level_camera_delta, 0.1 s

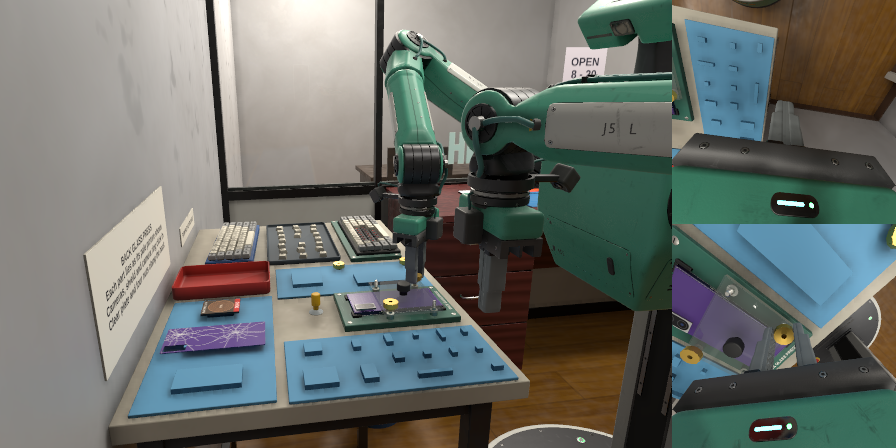R 146 332 820, 0 100 0, 53 0 85, 23. L 180 240 505, -1 100 0, 16 0 -99, 0. Base. Camera 377, 0 27 96, 100 1 0

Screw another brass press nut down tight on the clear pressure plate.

R500500501500546500492 L500500500500500500501 B500500500
